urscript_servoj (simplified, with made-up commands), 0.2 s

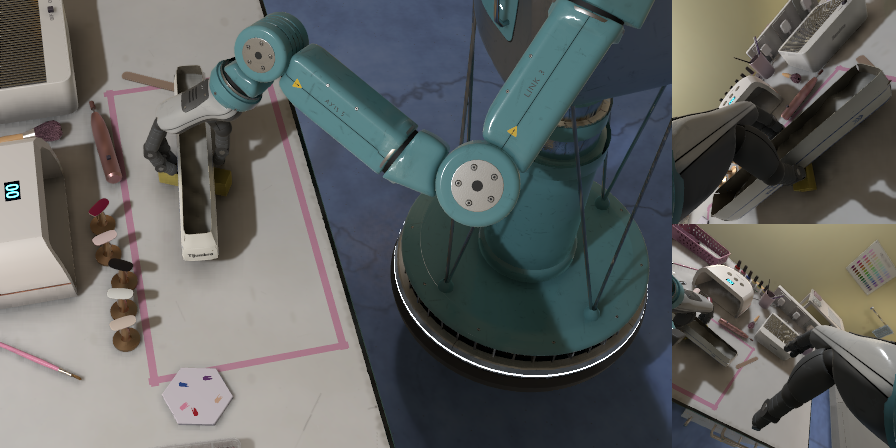R joints 118 18 -92 112 -111 90 -86, 491 -11 257, 0 0 -100, 100 0 0, 96, tips 15 -12 123, 21 106 124, 4 106 125. L joints 45 32 -37 104 24 -81 38, 574 203 49, 0 0 -100, -100 3 0, 44, tips 15 -14 125, 21 -74 126, 4 -73 126. Torso joints 229. Camera 552 1171 1112, -11 -62 -78, -99 14 3
right: servoj([2.0540, 0.3133, -1.6071, 1.9515, -1.9433, 1.5628, -1.4957])
right: rq_move(0)
right: set_thumb([0.015, -0.012, 0.123])
right: set_index([0.021, 0.106, 0.124])
right: set_middle([0.004, 0.106, 0.125])
left: servoj([0.7844, 0.5549, -0.6530, 1.8152, 0.4116, -1.4116, 0.6633])
left: rq_move(138)
left: set_thumb([0.015, -0.014, 0.125])
left: set_index([0.021, -0.074, 0.126])
left: set_middle([0.004, -0.073, 0.126])
set_torso([0.229])

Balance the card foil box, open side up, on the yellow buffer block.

right: servoj([2.0556, 0.3132, -1.6060, 1.9515, -1.9420, 1.5637, -1.4961])
left: servoj([0.8234, 0.5694, -0.6577, 1.8429, 0.4442, -1.4539, 0.6756])
left: rq_move(124)
left: set_thumb([0.015, -0.011, 0.125])
left: set_index([0.021, -0.078, 0.126])
left: set_middle([0.004, -0.078, 0.126])
